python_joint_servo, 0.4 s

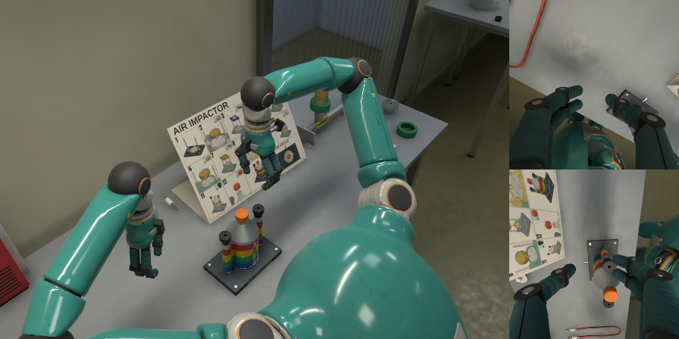R joints 149 66 -78 113 -51 98 83, 370 -99 230, -1 1 -100, -100 1 1, 53, tips 0 -36 145, 12 35 147, -12 35 146. L joints 124 84 -56 120 -58 108 14, 385 216 194, -1 -1 -100, 52 -85 0, 33, tips 0 25 145, 12 -24 147, -12 -25 147. Torso joints 365. Base. Camera -139 473 957, 49 -54 -68, -74 -67 0
right.servo_j([2.608, 1.158, -1.354, 1.974, -0.888, 1.707, 1.449])
right.gripper.move(0.053)
right.move_thumb(0.000, -0.036, 0.145)
right.move_index(0.012, 0.035, 0.147)
right.move_middle(-0.012, 0.035, 0.146)
left.servo_j([2.170, 1.458, -0.983, 2.089, -1.013, 1.877, 0.240])
left.gripper.move(0.033)
left.move_thumb(0.000, 0.025, 0.145)
left.move_index(0.012, -0.024, 0.147)
left.move_middle(-0.012, -0.025, 0.147)
torso.move(0.365)
base.move(0.000, 0.000, 0.000)

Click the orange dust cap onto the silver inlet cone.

right.servo_j([2.543, 1.421, -1.364, 1.911, -0.958, 1.858, 1.142])
right.gripper.move(0.055)
right.move_index(0.012, 0.036, 0.147)
left.servo_j([2.166, 1.459, -0.985, 2.091, -1.015, 1.874, 0.238])
left.gripper.move(0.032)
left.move_thumb(0.000, 0.024, 0.146)
left.move_index(0.012, -0.025, 0.147)
torso.move(0.367)
